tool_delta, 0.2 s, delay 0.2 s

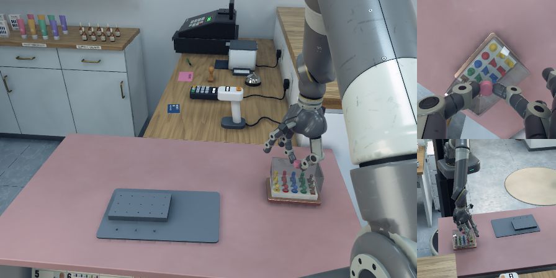R 262 571 771, 0 100 0, -57 0 82, 17, tips 0 -22 175, 30 95 176, 0 18 177, -30 94 176. Base. Camera 697, 1 55 84, 100 -1 0

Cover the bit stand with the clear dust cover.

R500500508500500500485t500513495i500500500m500482493r500500500
